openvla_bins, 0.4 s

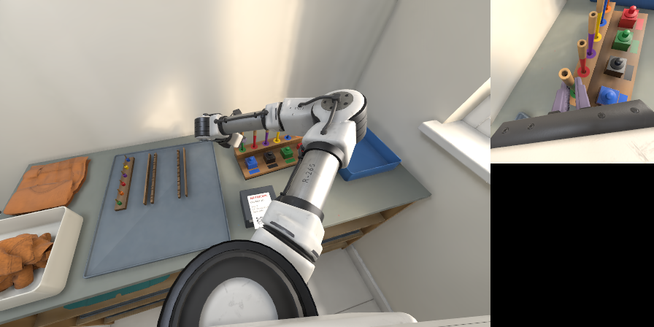R -14 -100 762, 47 2 88, 76 50 -42, 11. Base. Camera 1464, 0 -63 -78

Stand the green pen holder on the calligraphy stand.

128 135 136 128 128 128 0 128 128 128
